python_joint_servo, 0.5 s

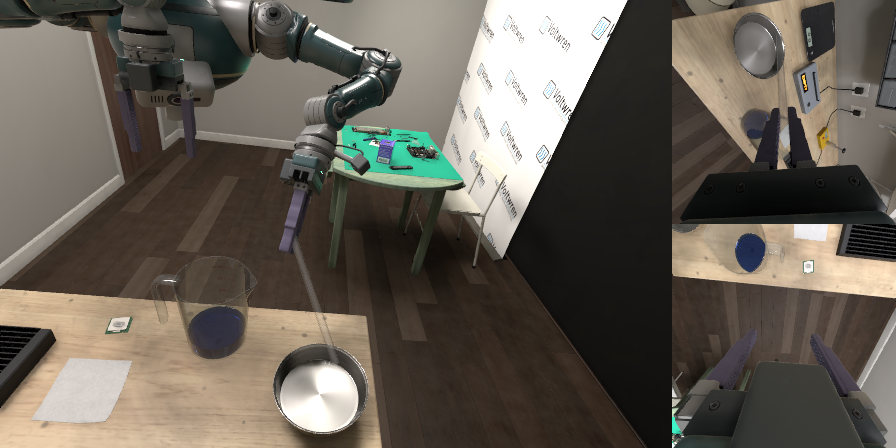R joints 92 -2 -80 86 -89 100 -92, 291 51 306, 0 0 -100, 0 -100 0, 80. L joints 43 76 -60 113 53 -42 -59, 419 281 217, 64 -17 -75, 73 -19 66, 11. Torso joints 766. Camera 851 312 533, -85 8 -53, 1 99 12
right.servo_j([1.600, -0.033, -1.404, 1.504, -1.553, 1.739, -1.601])
right.gripper.move(0.080)
left.servo_j([0.744, 1.325, -1.040, 1.975, 0.934, -0.734, -1.023])
left.gripper.move(0.011)
torso.move(0.766)

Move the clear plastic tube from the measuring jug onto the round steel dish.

right.servo_j([1.600, -0.032, -1.404, 1.505, -1.553, 1.739, -1.600])
left.servo_j([0.393, 1.213, -1.022, 1.787, 0.147, -0.405, -0.828])
left.gripper.move(0.009)
